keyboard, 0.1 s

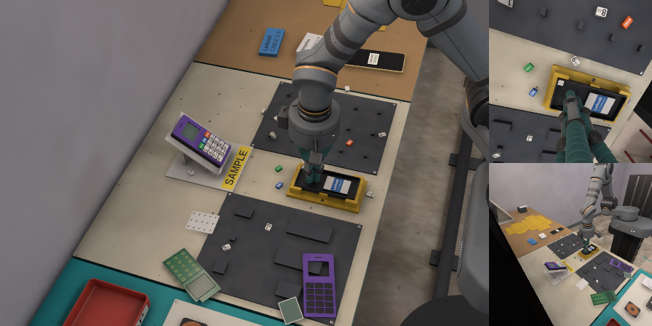R 76 1012 817, -1 100 1, 77 0 64, 2. Camera 1830, -5 76 65, 100 7 0

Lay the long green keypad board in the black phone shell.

> w1 x2
